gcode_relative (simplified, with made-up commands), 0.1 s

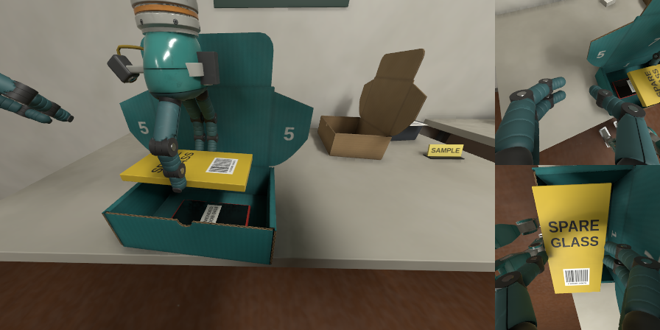R 417 78 944, 2 0 -100, 99 -12 2, 81, tips 0 -52 145, 12 46 147, -12 46 147. L 460 305 1004, 61 -28 -74, -43 -90 -1, 35, tips 0 27 146, 12 -26 147, -12 -25 147. Base. Head 0 30. Camera 199 0 1060, 87 0 -50, 0 -100 0

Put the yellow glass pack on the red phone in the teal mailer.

T1 G91 G1 X3.8 Y0.7 Z-7.4 A0.0 B0.0 C0.0 S66.8
